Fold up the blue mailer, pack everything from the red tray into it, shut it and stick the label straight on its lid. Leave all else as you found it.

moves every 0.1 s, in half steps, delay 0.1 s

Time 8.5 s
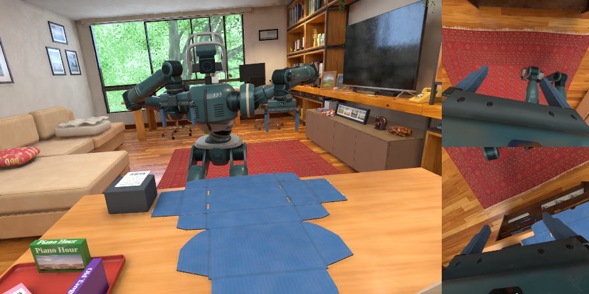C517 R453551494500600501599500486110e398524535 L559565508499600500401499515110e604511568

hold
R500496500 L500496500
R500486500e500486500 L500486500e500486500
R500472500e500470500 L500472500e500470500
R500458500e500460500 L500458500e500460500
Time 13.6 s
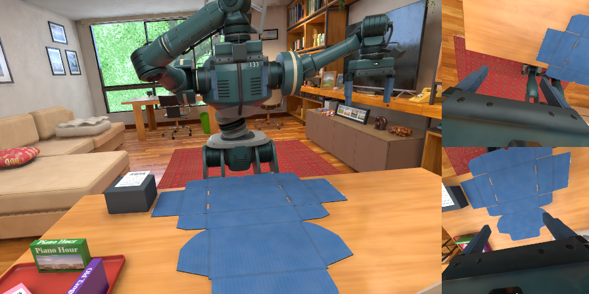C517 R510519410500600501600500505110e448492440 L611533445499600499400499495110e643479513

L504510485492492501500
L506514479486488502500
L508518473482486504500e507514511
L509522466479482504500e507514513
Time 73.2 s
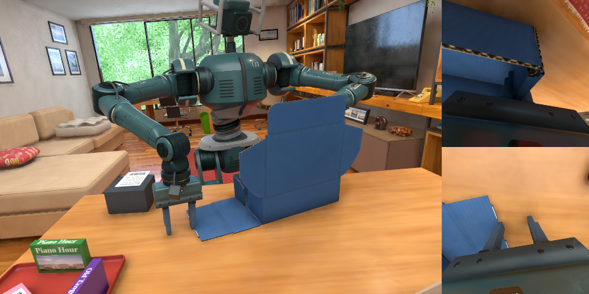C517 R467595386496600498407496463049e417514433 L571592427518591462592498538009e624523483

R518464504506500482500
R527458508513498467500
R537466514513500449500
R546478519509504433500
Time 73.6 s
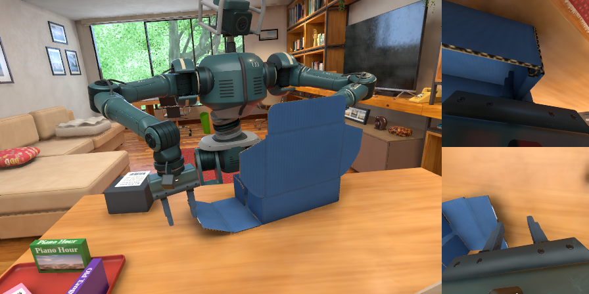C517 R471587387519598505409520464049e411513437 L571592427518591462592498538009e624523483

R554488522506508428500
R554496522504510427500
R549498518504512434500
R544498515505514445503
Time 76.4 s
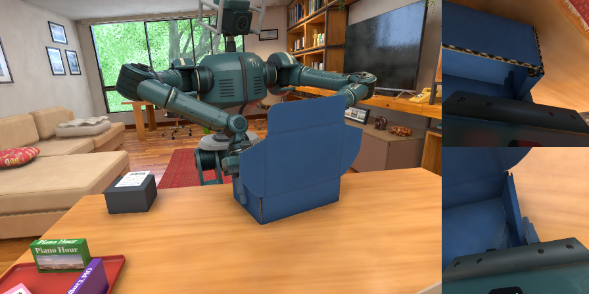C517 R513590404511590457407493463029e441504423 L571592427517591462592498538009e624523483

R494496495505500491490
R491496495504500488486
R491498495503500492490
R494500495501500498492 L503522502
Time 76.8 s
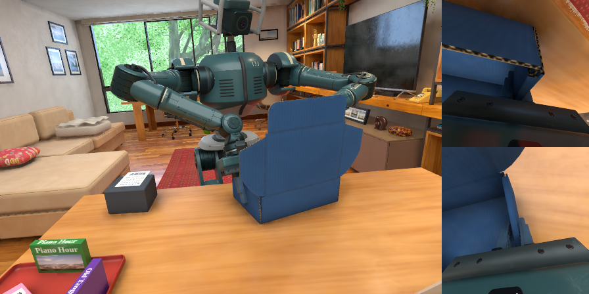C517 R512589404518590460407502462016e436504424 L570592426517591462593499538009e624523483

R497498495500500500493
R500500497500500500495
R500500497500500500495
R500498497500500500495
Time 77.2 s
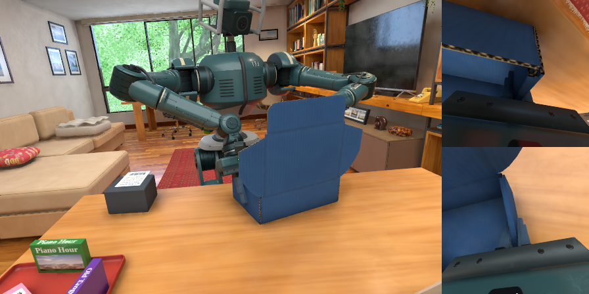C517 R511589404517590460407501463010e436504425 L570592426517591462593499538009e624523483

hold
hold
hold
R501508498501500498507
R501516498e506506499
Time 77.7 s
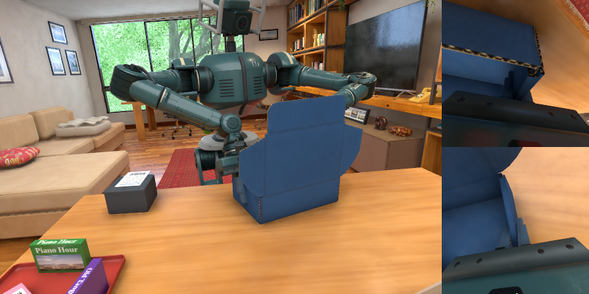C517 R511589404517590459407500463010e436504425 L570592426517591462593499538009e624523483

R501520498500500500500e510504497
R501526498
R501530498502498501507
R501532498
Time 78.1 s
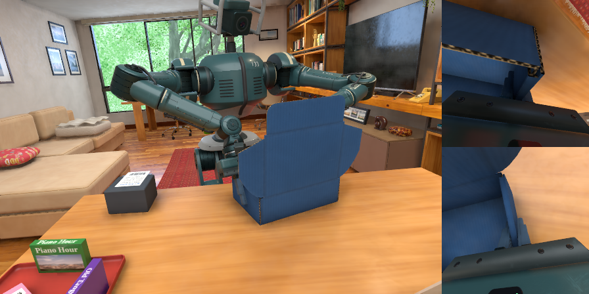C517 R511590404517589458407501463010e437504424 L570592426517591462592499538009e624523483

R501530498
R501532498
R501530498500500500500
hold
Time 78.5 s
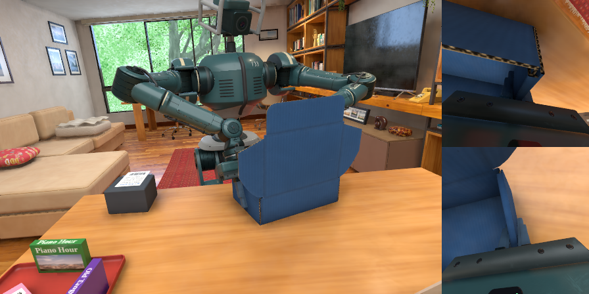C517 R511592404516590460407500463010e438505424 L570592426517591462592499538009e624523483

hold
hold
R501514498497498498515 L503512502500500500515
R501502498498500499516 L502502501500500500517
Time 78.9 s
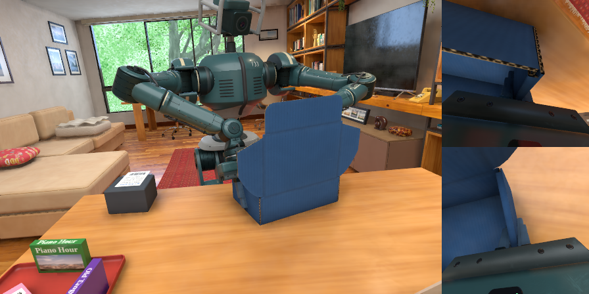C517 R511593404515591461407500463010e438505424 L570592426517591462592499538009e624523483

R501486498 L502486501
R501466498496500499513 L501466498496500499514
R501434498e487458507 L501436498
R501408498497500498505e480444512 L504414501497502500505
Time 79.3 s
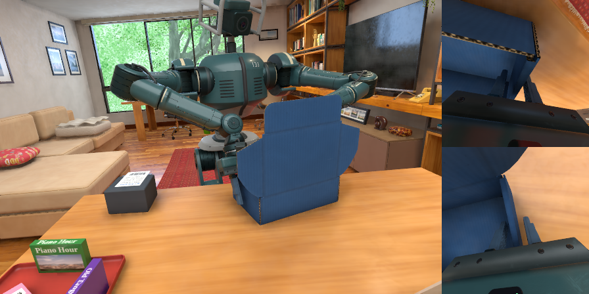C517 R511587404515591461407499463034e437503424 L570587426517591462592499538033e625522483

R493404499497504498500e474444517 L509414507497502500500
R482418496500510500496 L514430514497500500500
R463450476504522501500 L530452534
R442484451510538500494 L544470550505494504496e539474554
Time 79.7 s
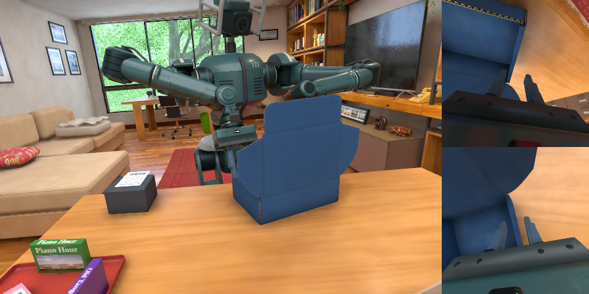C517 R508568403514590459405500468035e431492428 L573569429516590459593500537039e628513486

R420502434514556498500e467504512 L553474549523474516500
R401506425515568497500 L553466537543456529500
R389510428518574494500 L545462520551446538500
R384516437517578491500 L534462509551442543500
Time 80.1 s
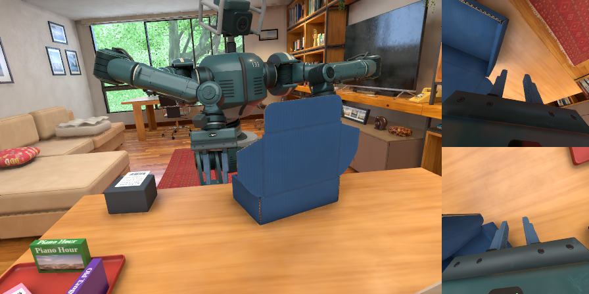C517 R486568386497595469402504520031e421494432 L585561439504599488577504563035e636507498

R383514441514580488500e462516519 L528458504546442549500
R381514444516582487497e469514516 L527456501542442553497
R383514448514580486500e473518515 L525454497535444559500
R383516451514580486500e484518508 L523452493528444561500
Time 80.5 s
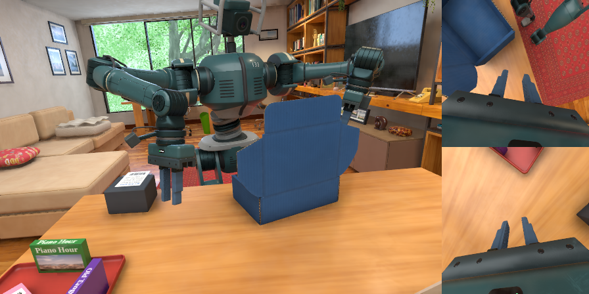C517 R460571374493599485434507575028e414498435 L591550439462592511540505592032e638508502

R386514453514580486500 L521450489519444563500
R394516454514576486500 L524448486512442566500
R411530461511562489500 L526446483505442568500
R434546471506546492500 L528446481498444567500
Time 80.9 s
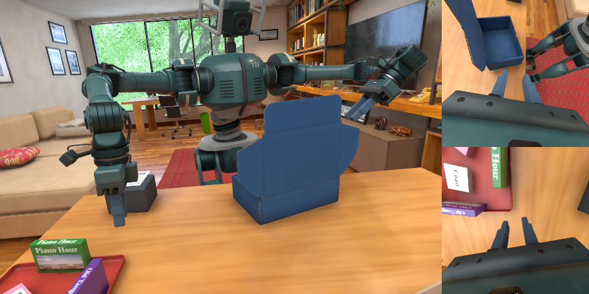C517 R439575365498600497480502598028e414501435 L595540437425566497500504600032e641511511

R464560484502526497500 L529450482494450559500
R489560494 L524458486494458549500
R500538497 L515476491498476529500
R501514498 L505492497500492510500
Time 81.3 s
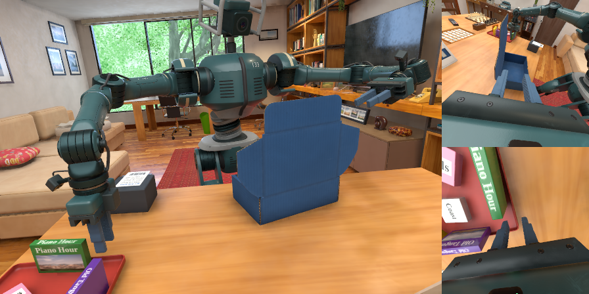C517 R432587362500600500496500600028e418509432 L602530433411530465463500593032e644516527

R500502500
hold
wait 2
L499502502
L497502500
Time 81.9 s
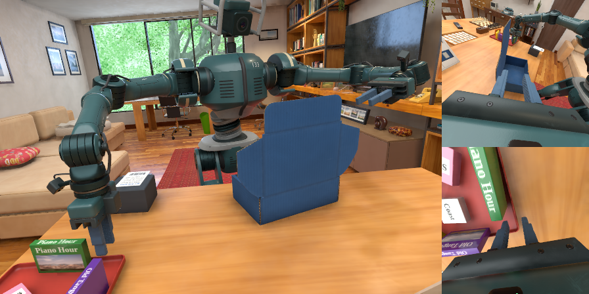C517 R432587362500600500496500600028e418509432 L602529433411529464462500593032e644516527

hold
R501500498
hold
hold
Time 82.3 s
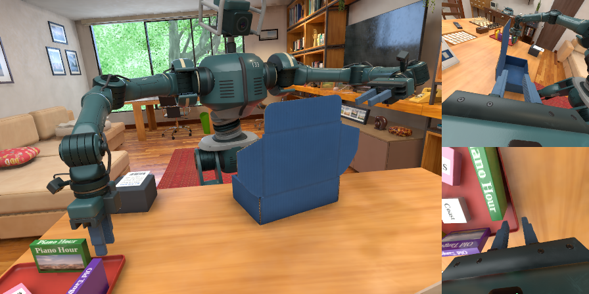C517 R432587361500600499496501600028e418509432 L601530433411529464462500593032e644516527

R509520502501500498503
R515538504
R512538501502498501497
R504528501
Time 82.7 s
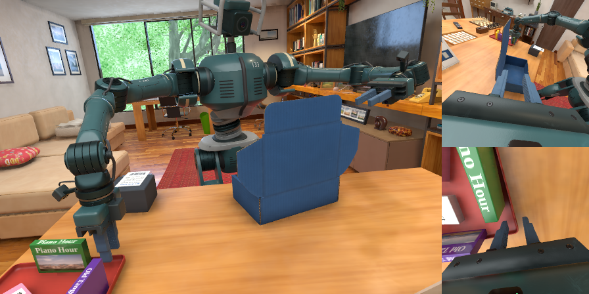C517 R434593362500600501496499600028e420512431 L601530433411529464462500593032e644516527

R500516500500500500500
hold
hold
R501500498500500500472
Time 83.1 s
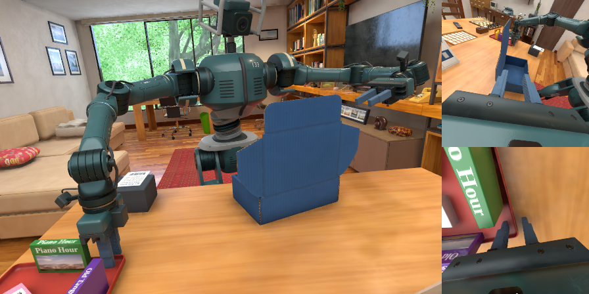C517 R434595362500600501495499600028e421513431 L601530433411529464462500593032e644516527

hold
hold
hold
hold
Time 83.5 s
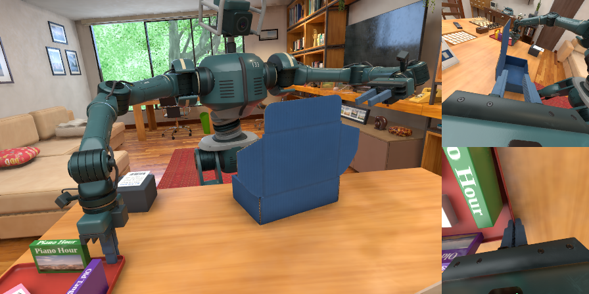C517 R434595362500600501496499600003e421513431 L601530433411529464462500593032e644516527

hold
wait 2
R490500513500494500500
R479500524500486500500
R467500535500478500500
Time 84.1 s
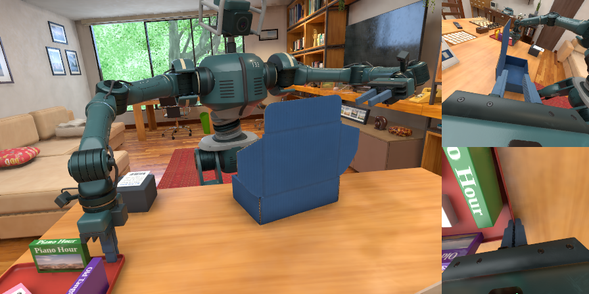C517 R432595364500600500491500600003e417513433 L601530433411529464462500593032e644516527

R462500544500474500500
R456500549500472500500
R453500550501470498500
R457500545501466498500
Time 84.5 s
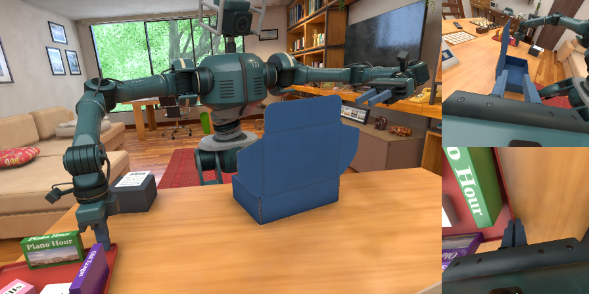C517 R423595375500600500469500595003e405511441 L601530433411529464462500593032e644516527

R463500540501460498500
R475500529500456500500e475492521
R484500518500456500500
R490500510502454501500
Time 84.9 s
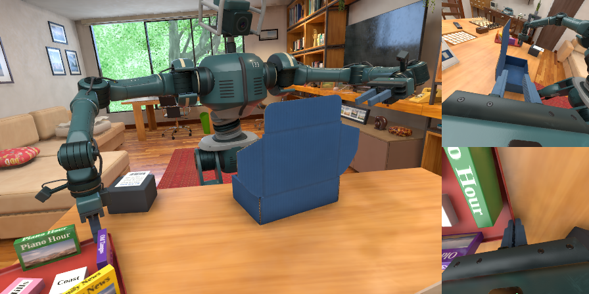C517 R417595381500600500441500581003e399509448 L601530433411529464462500593032e644516527

R492500507502454501500
R496500505500454500500
R498500503500452500500
R499500502500452500500
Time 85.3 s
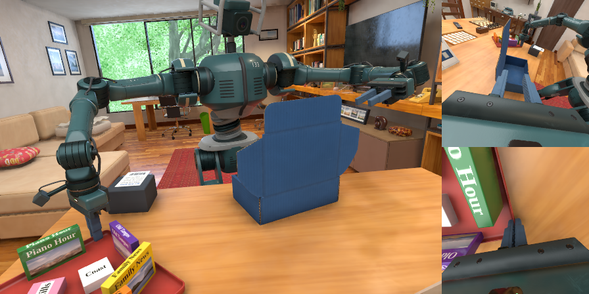C517 R415595382500600500419500559003e398510449 L601530433411529464462500593032e644516527

R497500500500454500500
R497500500502454501500
R497500500502454501500
R499500502500452500500
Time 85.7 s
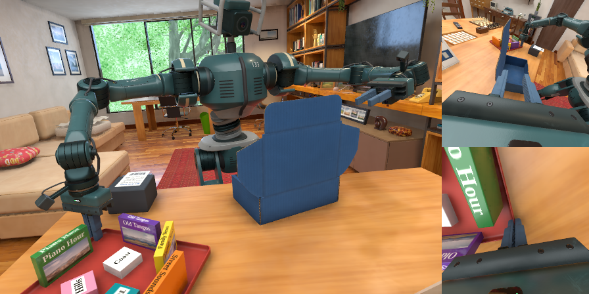C517 R415595382500600500402500522003e398510449 L601530433411529464462500593032e644516527

R499500502500454500500
R497500500499454502500
R497500500499454502500
R498500499500458500500
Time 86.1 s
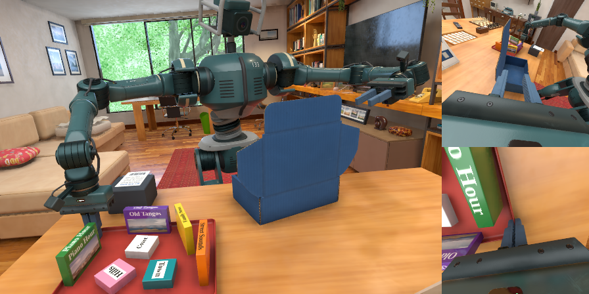C517 R415595383500600500401500486003e398511450 L601530433411529464462500593032e644516527

R498500499500466500500
R500500500500480500500
hold
hold
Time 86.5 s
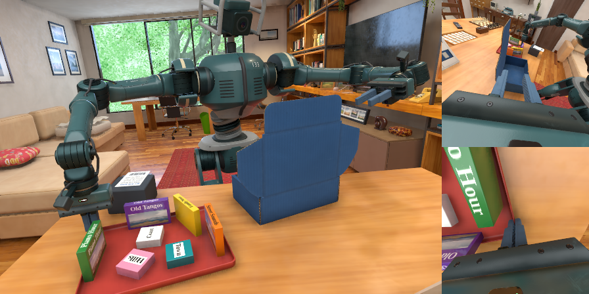C517 R415595382500600500404500470003e398511450 L601530433411529464462500593032e644516527

R500500500499500502516
hold
hold
hold
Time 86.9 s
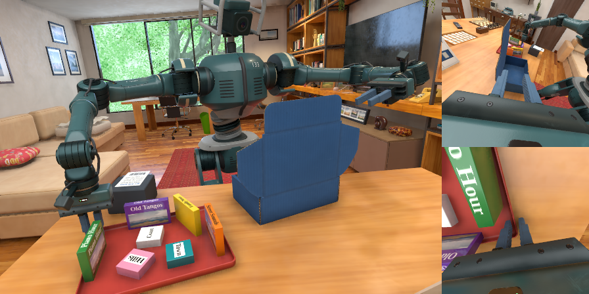C517 R415595382499600500404499470019e398511450 L601530433411529464462500593032e644516527

R500494500500500500503
R500468500e493486505
R500438500e493480512
R500416500e489476517
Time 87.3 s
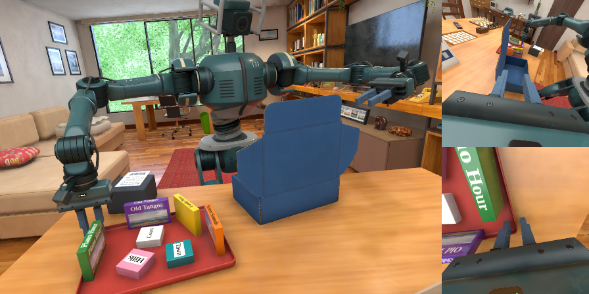C517 R415590382499600500404499470022e397509450 L601530433411529464462500593032e644515527

R501408496500500500510
R510426477494502498500
R520450455487504494511
R533476429478508493500 L500500500
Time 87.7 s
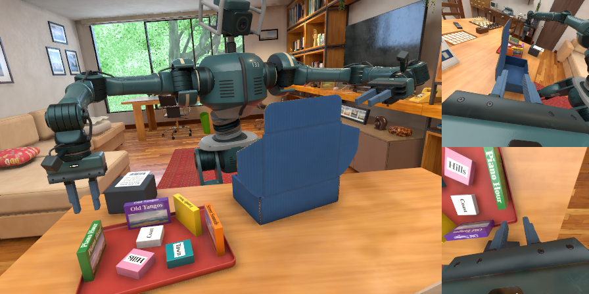C517 R416573379501600496404499471036e395505453 L601530433411529464462500593032e644515527

R542494411472510493500
R536506422475508496500
R526510444481506495500
R514508470488504496500
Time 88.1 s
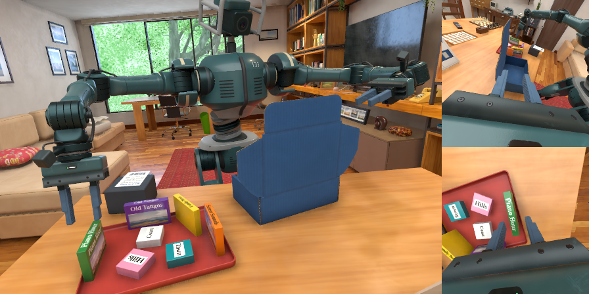C517 R424572362504598478403499477041e401505446 L601530433411529464462500593032e644515527

hold
hold
R500500500
R500502500
R502506501
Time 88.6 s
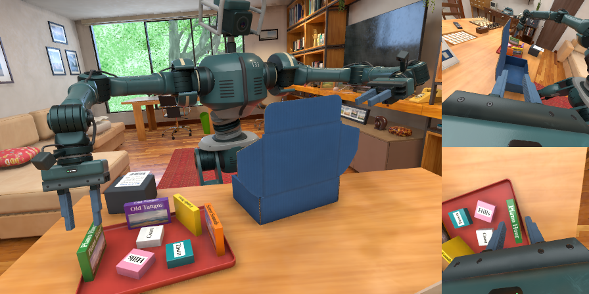C517 R425572360505597475402500479041e402505445 L601530433411529464462500593032e644515527

R505512504500502500500
R505524504
R503536502
R500540500
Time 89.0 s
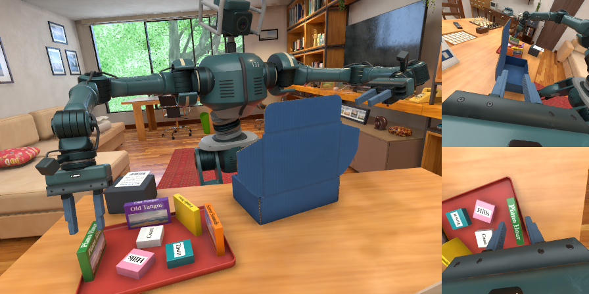C517 R426578361505597475402500480041e402507445 L601530433411529464462500593032e644515527

R500536500500500500471
R500520500
R500506500
hold
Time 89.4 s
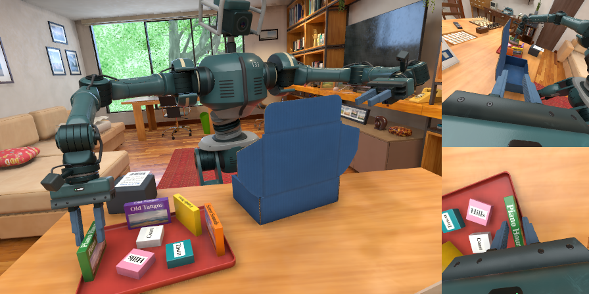C517 R426583361505597475402500480026e403508444 L601530433411529464462500593032e644515527

hold
hold
R500494500
R500468500500500500495
R500438500
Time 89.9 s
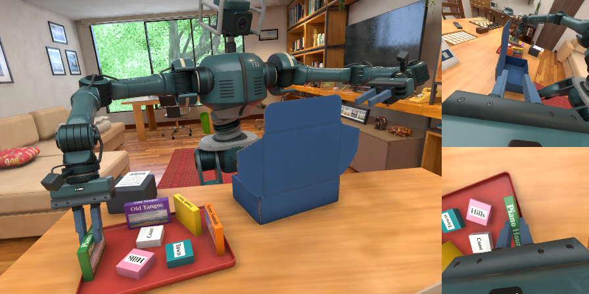C517 R426581361505597475402500480017e402508444 L601530433411529464462500593032e644515527

R502414504e491468511
R509408507
R530426524
R552452541
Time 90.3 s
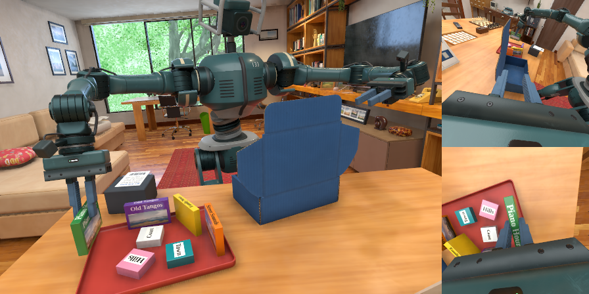C517 R427563362505597475402500480017e400502447 L601530433411529464462500593032e644515527

R578476559500498500500
R597494571
R606500579500498500500
R608500580500496500500
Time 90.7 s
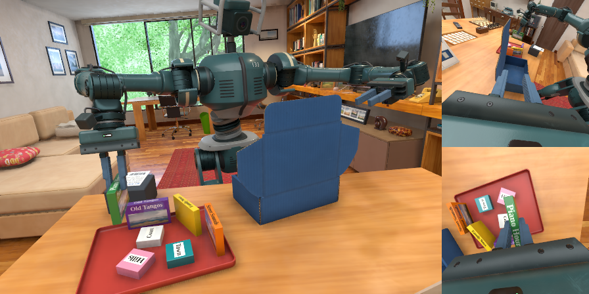C517 R445559376505597475402499479017e398501450 L601530433411529464462500593032e644515527

R612500581e515486484
R613502577501496498500e527480473
R615500571501496498500e542480459
R619500569501496498500e558480449
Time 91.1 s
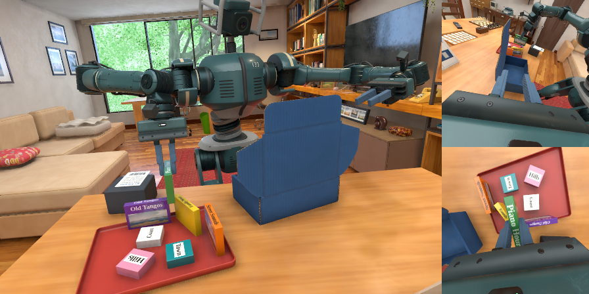C517 R470559393505597474403499476017e404498444 L601530433411529464462500593032e644515527

R623502564501496498500e573478443
R623502557501494498500e590478441
R626500551501494498500e604482442
R629500546501494498500e615482448
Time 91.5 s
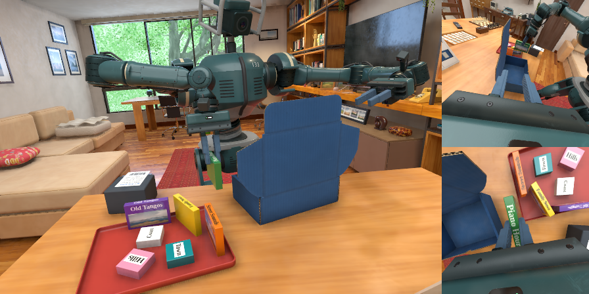C517 R493559405506597475404499473017e417494434 L601530433411529464462500593032e644515527

R630502542500494500500e626486457
R631500537500494500500e627492468
R632500533501492498500e629498479
R630500532500492497500e629500492
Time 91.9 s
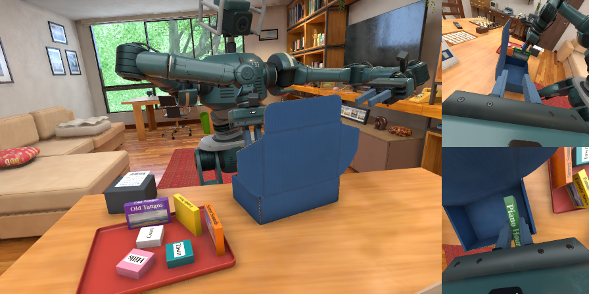C517 R526559416507597476405499468017e452491424 L601530433411529464462500593032e644515527

R626502531498494499500
R614502527498494499500
R591504521500494497500
R566508514501496498500
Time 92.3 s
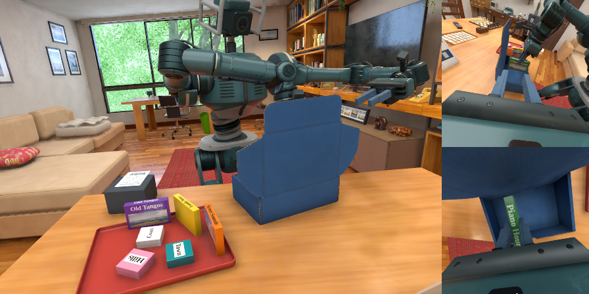C517 R552560422508597476407499464017e476492425 L601530433411529464462500593032e644515527

R533506506
hold
R500498497
hold
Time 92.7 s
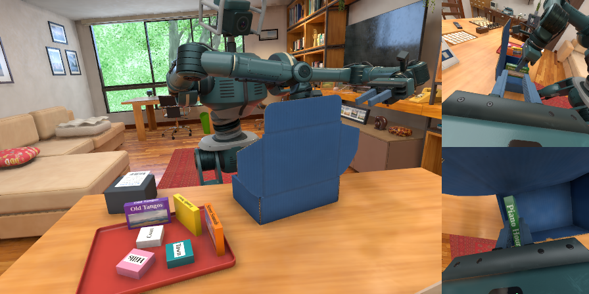C517 R559561424509597476407500463017e481494426 L601530433411529464462500593032e644515527

R500504500
R500524500
R498546499
R500562497
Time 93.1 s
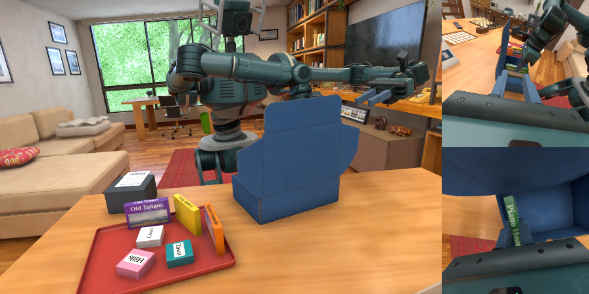C517 R559564424509597476407500463017e481496426 L601530433411529464462500593032e644515527

R500566500
R500556500
R500544500
R500534500
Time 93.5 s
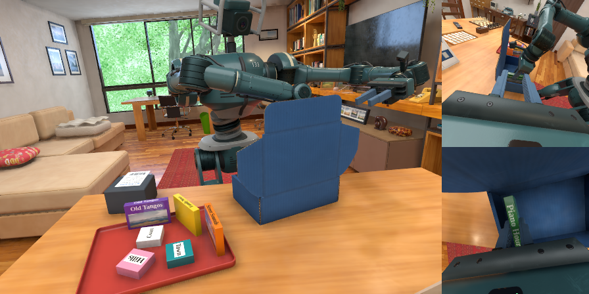C517 R559578423509597476407499463017e483503426 L601530433411529464462500593032e644515527

R500526500498500499515
R500514500500500500509
hold
R500502500500500500500
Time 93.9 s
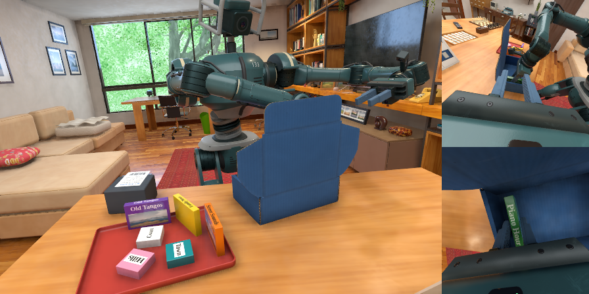C517 R559582423509597476407500463026e483505426 L601530433411529464462500593032e644515527

R500496500
R500474500
R496450499
R478446495e475460496
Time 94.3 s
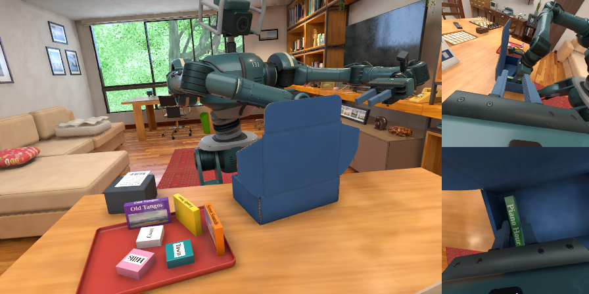C517 R559578423509597476407500463026e482502425 L601530433411529464462500593032e644515527

R456456488498500499503
R425476482498498499500
R400492475497498500504
R383500471497496500500
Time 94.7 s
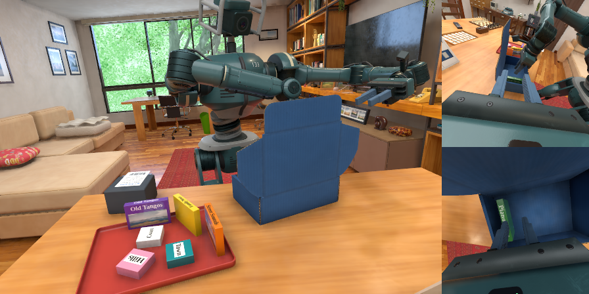C517 R546571420510596475408500462032e466496423 L601530433411529464462500593032e644515527

R374500469497496500503
R370500468498496499500e364492515
R371500467498496499503e364498527
R370500464496496499500e368502541
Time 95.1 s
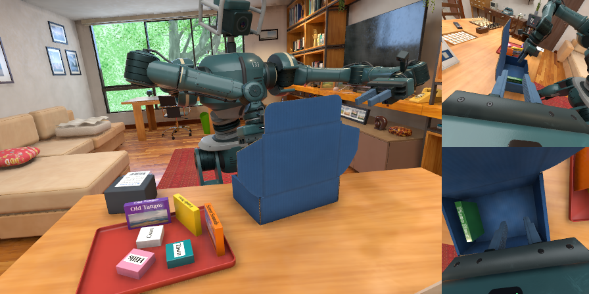C517 R522571414512596474409500459035e444495424 L601530433411529464462500593032e644515527

R372502462493494499500e371510554
R374500459492492497500e371514569
R378500452491490495503
R393498441485484493500
